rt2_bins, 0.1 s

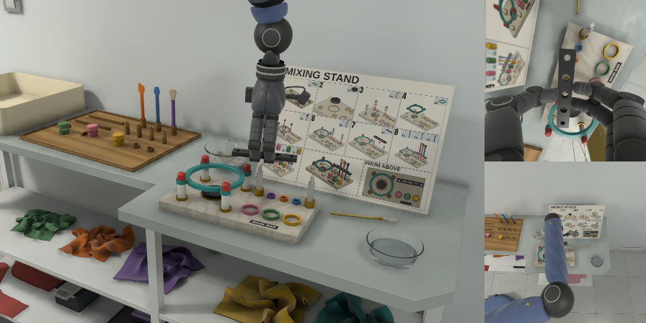R 819 -455 115, -1 1 -100, -79 -62 0, 21, tips 0 -23 158, 15 20 159, -15 20 159. Base. Camera 133 -1138 518, 62 68 -40, 75 -66 3

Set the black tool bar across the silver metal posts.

0 131 117 126 127 128 115 225 128 128 128 128 128 128 128 128 128 128 128 128
